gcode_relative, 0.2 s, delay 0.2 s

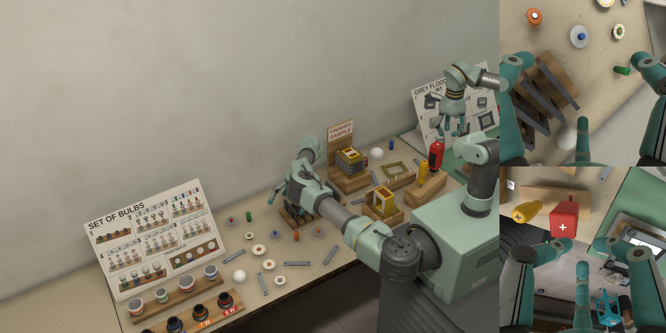R 469 -377 275, 0 0 -100, -16 -99 0, 30, tips 0 -23 147, 20 12 147, -19 11 147. L 628 228 110, 0 50 -87, 0 87 50, 123, tips 0 70 147, 60 -35 146, -60 -35 146. Base. Camera -520 795 1344, 72 -28 -63, -44 -89 -12

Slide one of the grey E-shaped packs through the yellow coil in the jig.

T1 G91 G1 X0.0 Y0.0 Z0.0 A0.0 B0.0 C0.0 S29.7
T2 G91 G1 X0.0 Y0.6 Z0.5 A0.0 B0.0 C0.0 S124.1
